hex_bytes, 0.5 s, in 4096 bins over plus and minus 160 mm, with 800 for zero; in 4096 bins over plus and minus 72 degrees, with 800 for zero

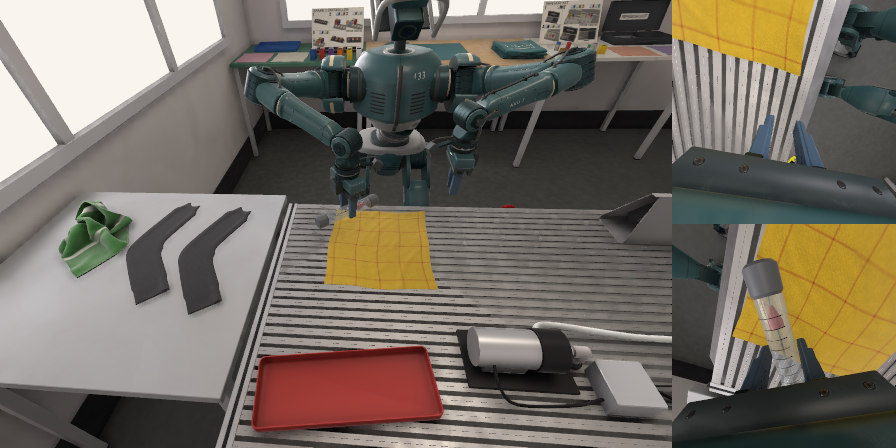R 14 573 709, 0 100 1, 50 1 -87, 36. L 316 534 751, 0 100 1, 9 -1 100, 28. Base. Camera 646, -2 66 75, 100 4 0

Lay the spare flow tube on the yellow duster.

A119D8813805802AF1BC0800800800800800800BF5800800800
